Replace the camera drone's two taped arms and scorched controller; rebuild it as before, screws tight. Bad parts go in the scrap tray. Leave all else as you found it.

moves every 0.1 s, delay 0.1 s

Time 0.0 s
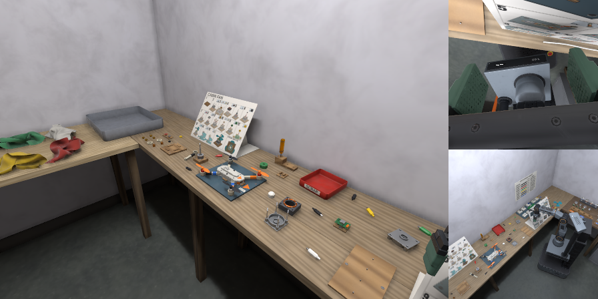C526 R606590307500600501588500452094e558545238 E529526

hold
R500499500
R500495500e500495500
R500490500e500490500
R500486500e500485500
R500482500e500482500
R500478500e500480500
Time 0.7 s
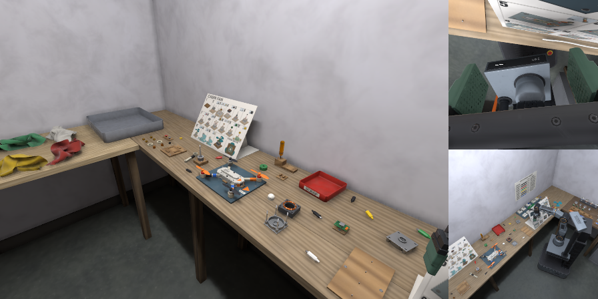C526 R606589307500600501588500452094e558545238 E529526

R500474500e500479500
R500475500e500479500
R500478500e500479500
R500480500e500479500
R500479500e500479500
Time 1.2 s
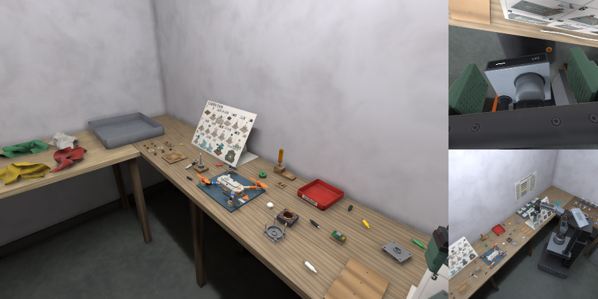C526 R606588307500600501588500452094e558545238 E529526

R500480500e500479500
R500480500e500479500
R500479500e500479500
R500479500e500479500
R500479500e500479500
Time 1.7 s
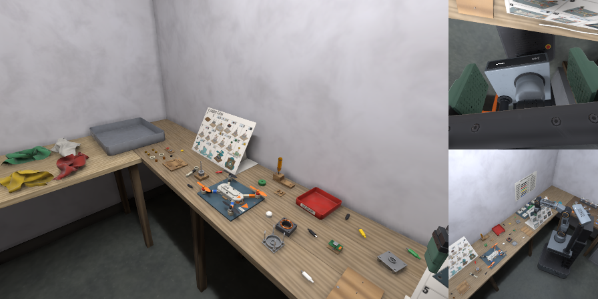C526 R605588307500600501588500452094e558545238 E529526

R500480500e500479500
R500479500e500479500
R500480500e500479500
R500479500e500479500
R500479500e500479500
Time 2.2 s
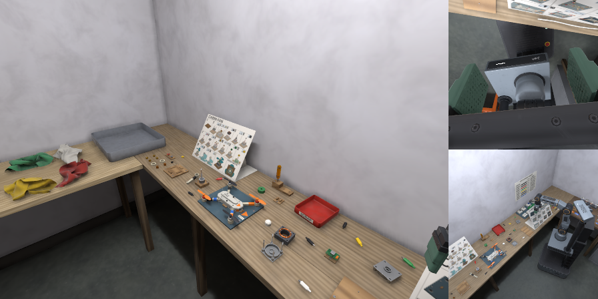C526 R605588307500600501588500452094e558545238 E529526

R500479500e500479500
R500479500e500479500
R500479500e500479500
R500479500e500479500
R500480500e500479500
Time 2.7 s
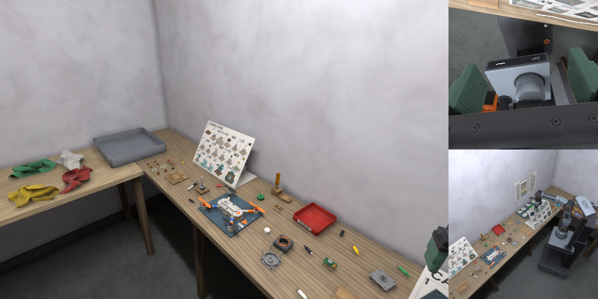C526 R605588307500600501588500452094e558545238 E529526

R500480500e500479500
R500481500e500479500
R500484500e500479500
R501489500e500483500
R501493500e500491500
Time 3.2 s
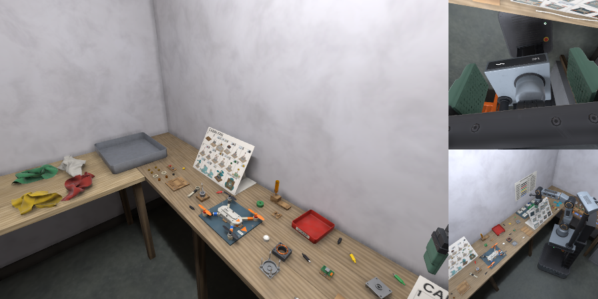C526 R605589307500600501588500452094e558545238 E529526

hold
hold
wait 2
E495501
E478505
E452511
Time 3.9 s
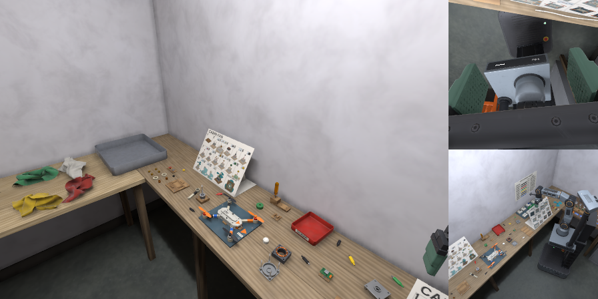C526 R605590308500600501588500452094e558545238 E529526

R500500500 E420517
E391523
E366529
E349533
E340535
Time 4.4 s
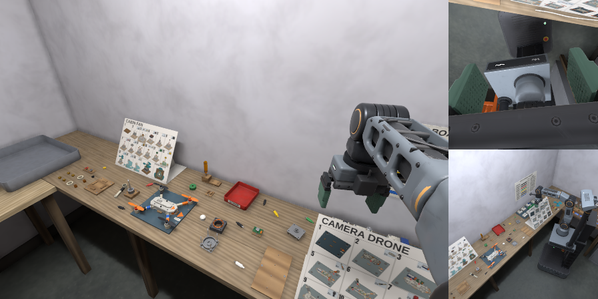C532 R562588344500600501600500493094e547543261 E504531

E340535
E349533
E365529
E389524
E419517
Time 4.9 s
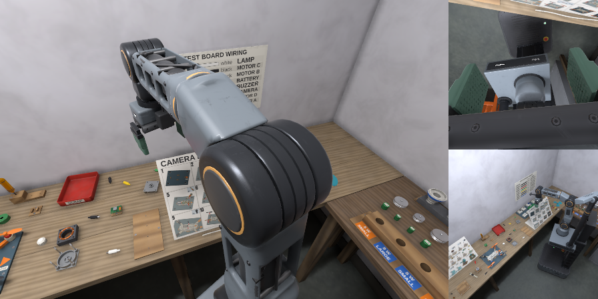C542 R455583351499600501573500569094e507539284 E457542

E452510
hold
hold
hold
hold
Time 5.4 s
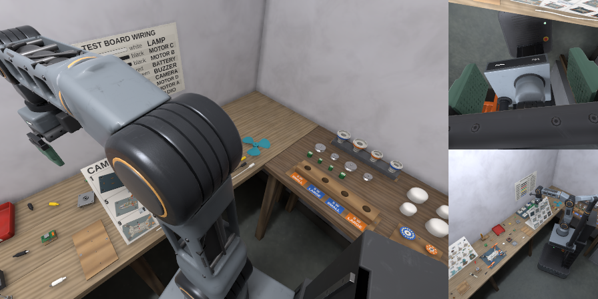C546 R423582334499600500550500586094e491538284 E440545

hold
hold
R517501510500506500500
R535502522500513500500
R549502530500515500500
R553503533500515500500
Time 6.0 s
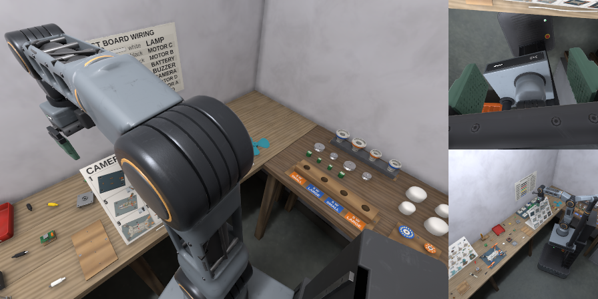C546 R432583340499600500560500580094e493537283 E440545

R555504534500515499500
R557504534500515499500
R557504535500515499500
R556503535500515499500
R556504535500515499500
